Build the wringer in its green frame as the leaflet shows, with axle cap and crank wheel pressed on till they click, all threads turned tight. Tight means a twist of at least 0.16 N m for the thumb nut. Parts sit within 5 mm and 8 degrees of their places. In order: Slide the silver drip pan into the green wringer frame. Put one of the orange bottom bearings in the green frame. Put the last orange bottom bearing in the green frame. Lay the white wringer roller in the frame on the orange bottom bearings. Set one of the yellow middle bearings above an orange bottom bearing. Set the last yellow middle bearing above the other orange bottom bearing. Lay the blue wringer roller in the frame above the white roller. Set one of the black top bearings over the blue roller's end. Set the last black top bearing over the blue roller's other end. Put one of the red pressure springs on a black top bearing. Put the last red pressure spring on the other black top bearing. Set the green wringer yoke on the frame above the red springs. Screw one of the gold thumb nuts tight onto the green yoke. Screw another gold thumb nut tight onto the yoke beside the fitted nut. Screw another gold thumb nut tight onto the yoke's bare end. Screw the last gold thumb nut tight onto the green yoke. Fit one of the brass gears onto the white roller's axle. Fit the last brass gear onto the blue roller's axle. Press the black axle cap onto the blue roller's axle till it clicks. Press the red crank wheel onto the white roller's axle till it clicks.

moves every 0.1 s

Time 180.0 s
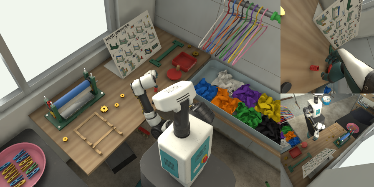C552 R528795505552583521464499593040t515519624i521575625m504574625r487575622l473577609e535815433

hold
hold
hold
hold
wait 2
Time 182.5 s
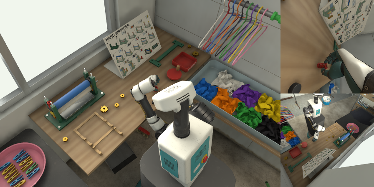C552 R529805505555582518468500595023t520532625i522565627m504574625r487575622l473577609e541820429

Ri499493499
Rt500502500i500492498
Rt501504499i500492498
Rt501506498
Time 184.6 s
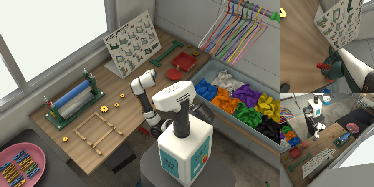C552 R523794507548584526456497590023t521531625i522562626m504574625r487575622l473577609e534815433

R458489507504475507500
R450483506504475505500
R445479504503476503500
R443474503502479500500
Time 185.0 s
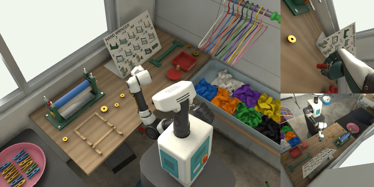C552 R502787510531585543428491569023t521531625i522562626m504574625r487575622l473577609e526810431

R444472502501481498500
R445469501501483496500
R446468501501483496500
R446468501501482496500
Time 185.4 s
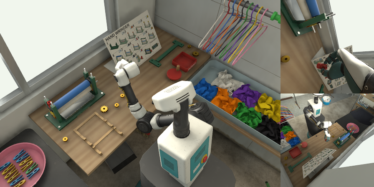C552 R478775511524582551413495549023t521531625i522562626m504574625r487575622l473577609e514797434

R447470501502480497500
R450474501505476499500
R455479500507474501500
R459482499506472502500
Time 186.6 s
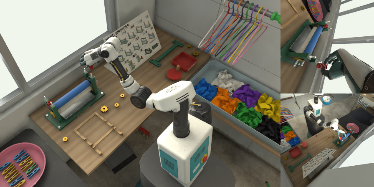C552 R431753506465579550419501441023t521531625i522562626m504574625r487575622l473577609e506765453

R483499488498473498500
R489513491498482499500
R496524496499492500500
R499530498
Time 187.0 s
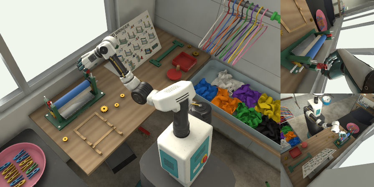C552 R426760503456581540434501425022t521531625i522562626m504574625r487575622l473577609e507761457

R500526498
R501516498
R501505498
hold
hold
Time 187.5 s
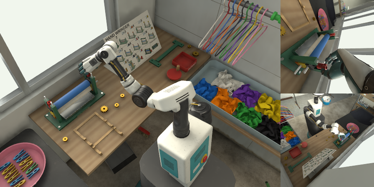C552 R426766503456580540434501425022t521531625i522562626m504574625r487575622l473577609e508767456

hold
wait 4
R501498498500500498500
R502498498499499497500
R502501498
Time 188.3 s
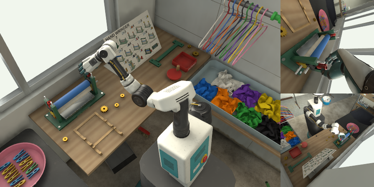C552 R427766502458582539434502425022t521531625i522562626m504574625r487575622l473577609e508765456

R501505498
R500507498
R500506498
R501507498
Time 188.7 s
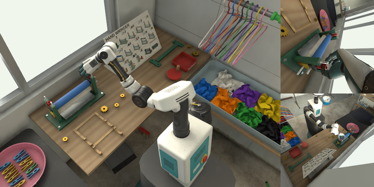C552 R427769502458582539434502425022t521531625i522562626m504574625r487575622l473577609e508767456

R501507498
hold
hold
hold
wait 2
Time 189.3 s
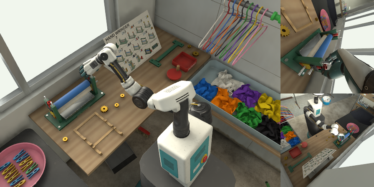C552 R427771502458582539434502425022t521531625i522562626m504574625r487575622l473577609e509769455

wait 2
R500499499t500501500i500497499
R501497498t499500500i500499500
R506487493t500498500i500502500m500502500r500502500l500502500
R512475487t500496500i500504500m500505500r500505500l500505500
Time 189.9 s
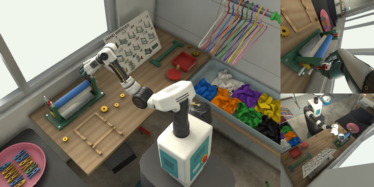C552 R428770502458582539434502425025t521529625i522563626m504575625r487575622l473577609e509769455

R514467485t499490500i500514499m500508500r500508500l500508500
R512465487t497491499i499512499m500504500r500503500l500503500
R505465494t496494499i499507499m500498500r500497500l500497500
R500468499t496498500i499501500m500493500r500494500l500493500
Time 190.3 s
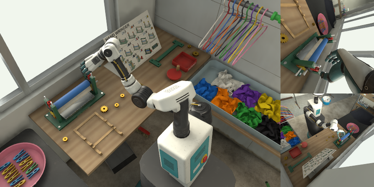C552 R432756497458582539434502425043t518520624i522575625m504580625r487580622l473582609e507765455

R499480501
R500491500m500497500
Rt499500500
R500498498
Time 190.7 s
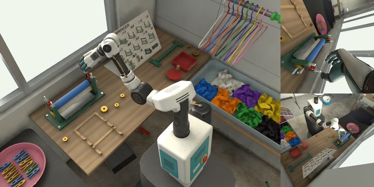C552 R432752498458582539434502425040t515519625i521575626m504574625r487576622l473577609e507760456

hold
B503497500
B511487499
B521475498
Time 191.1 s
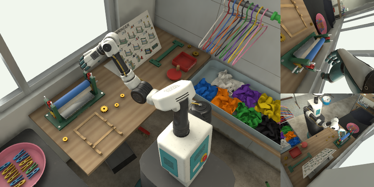C552 R432751501458582540434503425040t515519625i521575626m504574625r487576622l473577609e507760459

B528467498
B529466498
B524472499
B513485500
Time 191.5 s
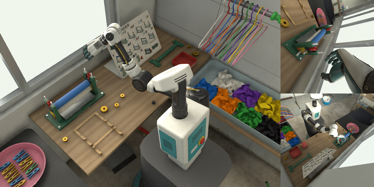C552 R433753523458582538434501425040t515519625i521575626m504574625r487576622l473577609e508760477

hold
hold
hold
hold
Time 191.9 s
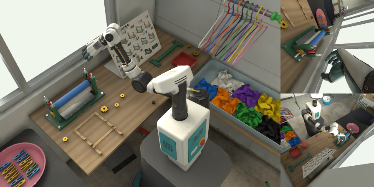C552 R433751519458582539434502425040t515519625i521575626m504574625r487576622l473577609e507760477

hold
hold
hold
hold
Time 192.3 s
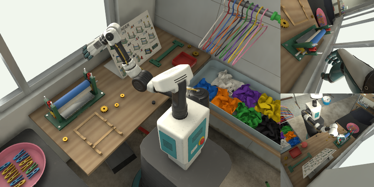C552 R433752521458582539434502425040t515519625i521575626m504574625r487576622l473577609e508760478

hold
hold
R512502508498505506500t500499500i500501500m500501500l500501500
R526506517497510512500
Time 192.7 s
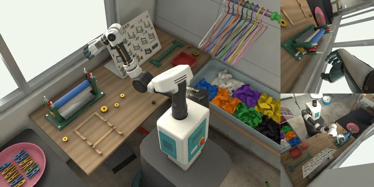C552 R436752523456580540431497428041t515519625i521575626m504575625r487576622l473577609e509763479

R540511527495514516500
R548511531493517518500
R554511531491518516500
R557510530490517512500
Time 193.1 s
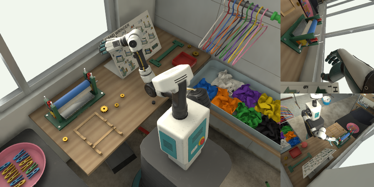C552 R455757536448574543419473448042t515518625i521575626m504575625r487576622l473578609e526784488

R557509529489515506500
R557509528487515501500
R556511528485515497500
R555513529485515494500
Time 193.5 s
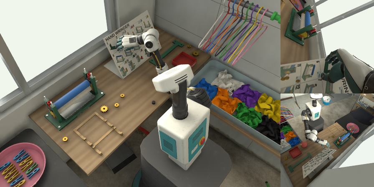C552 R479762548456581539410465472042t515518625i521575626m504575625r487576622l473578609e551792499

R553517531485516493500
R550519532485517493500
R549523533485517494500
R549525534486517494500
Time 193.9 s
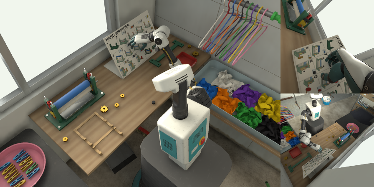C552 R500772562472592528404471501042t515518625i521575626m504575625r487576622l473578609e573789506

R549526534487518494500
R548525533488518495500
R549526532488518495500
R549526532489518495500
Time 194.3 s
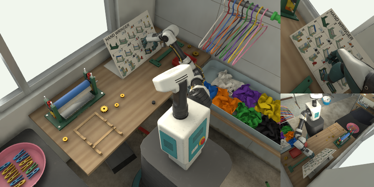C552 R521784576485598516407481530042t515518625i521575626m504575625r487576622l473578609e589785508

R549526532490518494500
R549526531491517494500
R550526530491517495500
R549525529492517495500
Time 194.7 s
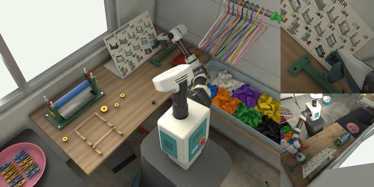C552 R542795589495600505416493554042t515518625i521575626m504575625r487576622l473578609e595781508

R542521524494515495500
R531516517496512496500
R517507508
R506501502500502499500
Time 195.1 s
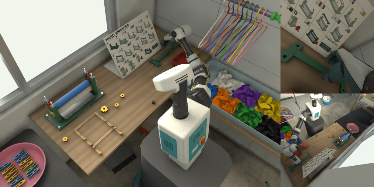C552 R553802595500600499424500565042t515518625i521575626m504575625r487576622l473578609e595779509

hold
hold
hold
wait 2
R499509498501500500500
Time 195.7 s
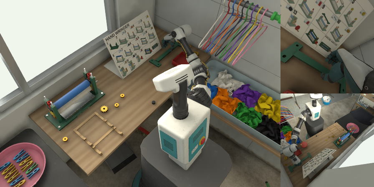C552 R553802595500600500424500565042t515518625i521575626m504575625r487576622l473578609e595779509

R499520498
R499523497
R500515498
R500507498
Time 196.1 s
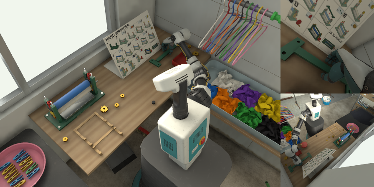C552 R553810595500600500424500565042t515518625i521575626m504575625r487576622l473578609e596782507

hold
R500499498
hold
hold
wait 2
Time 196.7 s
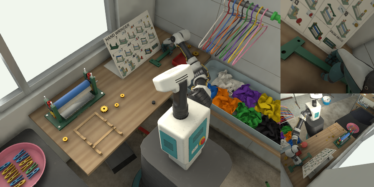C552 R553811595500600500424500565042t515518625i521575626m504575625r487576622l473578609e596783507

Rt500513500i500488500m500488500r500487500l500489500
hold
Rt500505500i500494500m500495500r501494499l500493500
Rt501511497i499495498m500498499r501497499l500494500
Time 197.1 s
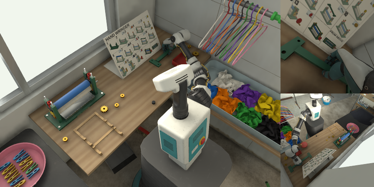C552 R553811595500600500424500565024t515527625i521566626m504566626r487565622l473568609e596783507

Rt502524491i499489496m500495497r501496499
Rt504536484i499482493m500491496r500495499l500497500
R500491498t505537482i499480492m500490496r500494498
R500480498t504538482i499478492m500489496r500493498l500499500
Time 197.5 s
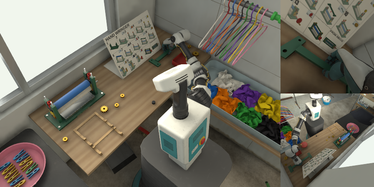C552 R553811595500600500424500565020t516531624i520566625m504566625r487565622l473564609e596783507

R495466496t504536483
R487454492501501500500t502534484
R475450485t500531486i501478493m501491497r501496499
R464453479t499529488i501480493m501492497
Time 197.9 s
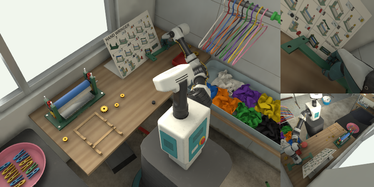C552 R547795593500600501425499566020t518531624i520566625m503565625r487563621l473563609e593780509

R457460475500501500500t499526489i501482494m501493497
R454463473t498524491i500485495r500496499
R453464472501501501500t498522492m500494497r500497499
R453464471501501502500t497521493i499486496m500494498
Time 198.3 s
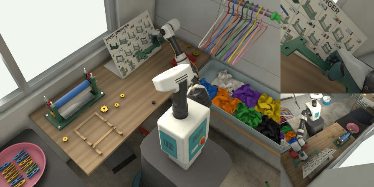C552 R529781582500600501426499567020t517530624i521566625m504565625r487564622l473563609e577781510

R454465470501502503500t498520493i499487496m500495498
R454465470501502503500
R454466470501502503500t499521493
R453466469501502503500t499523492i500487496m501494498
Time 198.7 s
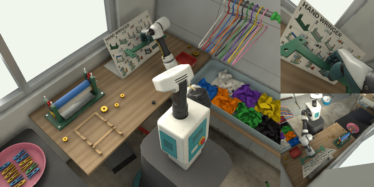C552 R510768571495600503428495569021t515529624i521565625m504565625r487564622l473563609e556780508

R453467470502503503500t499525491i500486496
R452467470502504504500
R453469471501508503500
R453469472499512502500
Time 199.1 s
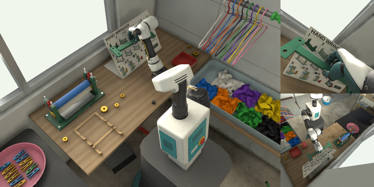C552 R490756559491599505433490574021t515529624i521565625m504565625r487565622l473563609e533774499

R452470472498517499500
R454470471496522496500t500523492i500487496
R459473472496523494500
R468477476497521494500
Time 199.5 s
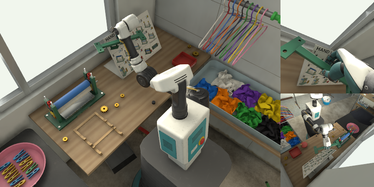C552 R471745548496600502456497590021t515529624i522565625m505565625r487565622l473563609e512759485

R480484484498515495500
R491491492500508498500
R499496498t499522493i499488496
hold
